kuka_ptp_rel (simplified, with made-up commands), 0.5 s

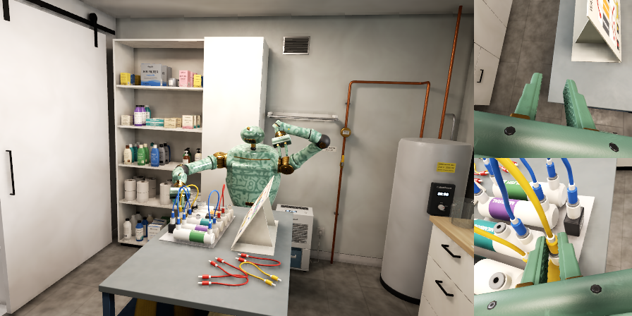R joints 88 45 -70 74 -116 42 -9, 770 -274 104, 79 35 -51, 41 -91 1, 14. L joints 162 49 -85 129 -124 140 13, 371 223 360, 63 21 -75, -6 -95 -31, 28. Torso joints 224. Base. Camera 2199 302 642, -97 -19 -17, -20 98 4

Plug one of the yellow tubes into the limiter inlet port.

R: PTP_REL {A1 -0.25, A2 0.37, A3 0.12, A4 0.57, A5 -0.33, A6 -0.34, A7 0.54}
R: GRIP(28.5)
L: PTP_REL {A1 0.04, A2 0.00, A3 0.06, A4 0.07, A5 0.05, A6 0.05, A7 0.05}
